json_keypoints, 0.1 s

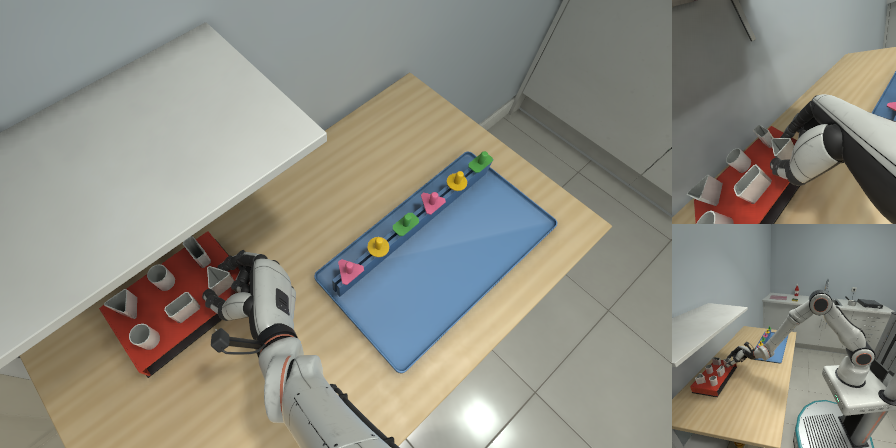R 805 -215 86, 81 20 -56, 22 -97 -2, 18, tips 21 39 176, 22 95 178, 9 62 97, -14 59 86, -31 57 78. Base. Camera 464 -120 839, 26 -37 -89, -84 -55 -2
{"arm": {"points": [707.9, -239.3, 152.7, 800.5, -196.7, 86.4, 809.1, -234.2, 85.6], "thumb": [21.3, 39.0, 176.3], "index": [21.5, 95.5, 177.8], "middle": [9.4, 62.1, 97.3], "ring": [-13.8, 58.5, 85.7], "little": [-30.7, 57.2, 78.3]}, "base": [0.0, 0.0, 0.000]}

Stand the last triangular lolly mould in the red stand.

{"arm": {"points": [707.7, -239.7, 152.6, 800.3, -198.4, 86.1, 808.4, -233.5, 85.2], "thumb": [21.5, 40.0, 176.3], "index": [21.6, 94.5, 177.8], "middle": [9.3, 61.3, 97.5], "ring": [-14.0, 57.9, 86.1], "little": [-30.3, 57.1, 78.3]}, "base": [0.0, -0.1, 0.000]}
